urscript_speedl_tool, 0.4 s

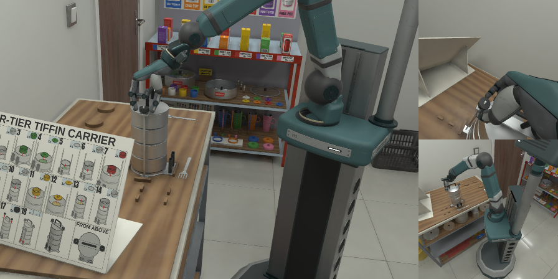R -152 476 1137, -4 95 -30, -99 0 15, 18, tips 15 24 124, 15 71 126, 6 43 74. Base. Camera 1620, 3 45 90, 100 -6 0

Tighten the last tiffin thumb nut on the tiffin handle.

speedl(in_tool([0.005, 0.001, 0.000, 0.13, -0.87, -1.17]), a=5)
rq_move(206)
set_thumb([0.000, 0.000, 0.000])
set_index([0.000, 0.000, 0.000])
set_middle([0.000, 0.000, 0.000])
set_base([0.000, 0.000, 0.000])
